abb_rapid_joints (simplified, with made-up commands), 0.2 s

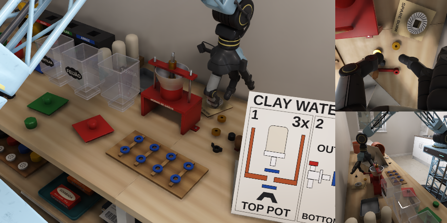R joints -5 51 -8 81 9 48 -1, 848 1 103, 1 0 -100, 100 -8 1, 35, tips 0 -30 176, 30 115 165, 0 28 178, -30 114 166. Torso joints 493. Camera 22 -457 728, 62 51 -59, 64 -76 2
MoveAbsJ [-5.2,50.8,-8.2,81.5,8.6,47.6,-1.1], v10, fine, tool0;
g_MoveTo 34.7;
Set_thumb [0.0,-30.0,175.9];
Set_index [30.3,114.9,165.3];
Set_middle [0.0,28.0,177.5];
Set_ring [-30.3,114.0,166.0];
Set_torso [493.4];

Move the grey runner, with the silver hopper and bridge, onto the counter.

MoveAbsJ [-5.3,43.4,-8.0,89.0,7.3,46.9,-3.3], v300, fine, tool0;
g_MoveTo 35.2;
Set_thumb [0.0,-30.6,175.9];
Set_index [30.3,125.9,156.3];
Set_middle [0.0,28.8,177.7];
Set_ring [-30.3,123.0,159.0];
